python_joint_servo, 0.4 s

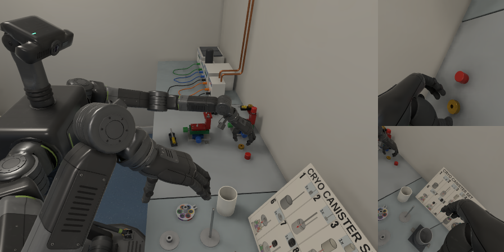R joints 92 67 -40 117 -90 104 -145, 382 -307 357, 0 0 -100, 98 20 0, 96, tips 15 -12 123, 21 106 124, 4 106 125, -13 107 122, -28 104 102. L joints 71 21 -54 46 50 -56 -11, 720 238 47, 10 22 -97, -90 43 0, 43, tips 15 -18 125, 24 -76 126, 7 -76 125, -10 -40 66, -21 -39 60. Torso joints 297. Base. Camera 382 -626 746, 7 82 -57, 100 -8 2
right.servo_j([1.605, 1.178, -0.706, 2.036, -1.573, 1.822, -2.537])
right.gripper.move(0.096)
right.move_thumb(0.015, -0.012, 0.123)
right.move_index(0.021, 0.106, 0.124)
right.move_middle(0.004, 0.106, 0.125)
right.move_ring(-0.013, 0.107, 0.122)
right.move_little(-0.028, 0.104, 0.102)
left.servo_j([1.245, 0.371, -0.949, 0.797, 0.875, -0.977, -0.200])
left.gripper.move(0.043)
left.move_thumb(0.015, -0.018, 0.125)
left.move_index(0.024, -0.076, 0.126)
left.move_middle(0.007, -0.076, 0.125)
left.move_ring(-0.010, -0.040, 0.066)
left.move_little(-0.021, -0.039, 0.060)
torso.move(0.297)
base.move(0.000, 0.000, 0.000)

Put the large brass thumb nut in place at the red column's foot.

left.servo_j([1.212, 0.356, -0.949, 0.767, 0.865, -0.928, -0.209])
left.move_ring(-0.010, -0.041, 0.065)
left.move_little(-0.022, -0.039, 0.059)
